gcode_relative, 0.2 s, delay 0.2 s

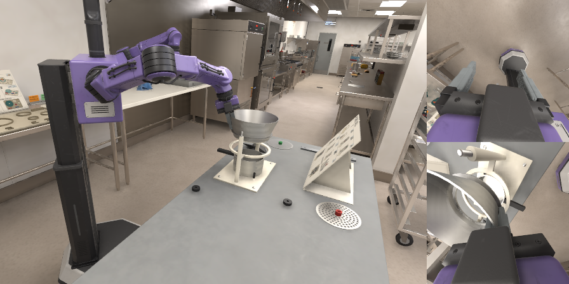R 571 -308 224, 30 -11 -95, -89 32 -32, 7. L 465 359 358, 0 0 -100, 0 -100 0, 94. Base. Camera 101 -1220 567, 36 85 -38, 93 -36 6

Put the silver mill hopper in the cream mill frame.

T1 G91 G1 X0.4 Y-0.7 Z0.0 A0.0 B0.0 C0.0 S0.5
